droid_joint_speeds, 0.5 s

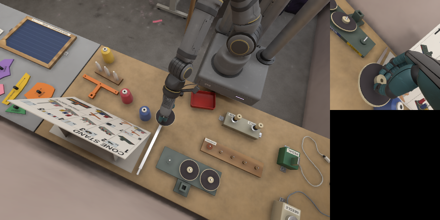R joints 95 24 64 134 -12 4 -25, 403 -156 120, 0 0 -100, 100 -5 0, 18, tips 13 25 104, 18 55 105, 4 56 105. Torso joints 574. Base. Camera 620 -101 761, -35 -10 -93, -40 91 5

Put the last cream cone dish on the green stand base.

[-1.39, 0.31, -0.91, -0.60, 0.04, -0.01, 0.20, 0.96, 0.000, 0.000, 0.000, 0.000, 0.000, 0.000, 0.000, 0.000, 0.000, 0.000, 0.000, 0.000, 0.000]
